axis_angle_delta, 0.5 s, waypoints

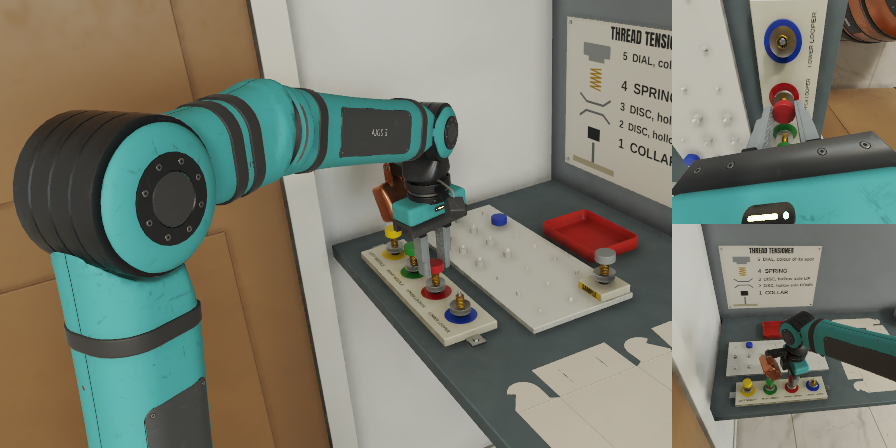R 545 398 67, 0 0 -100, -97 -24 0, 29. Camera 163 -444 600, 24 87 -43, 94 -32 -14

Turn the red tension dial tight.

position: 0.1 0.0 -0.1; rotation: 0.00 0.00 -1.00 71.4; gripper: 2.4
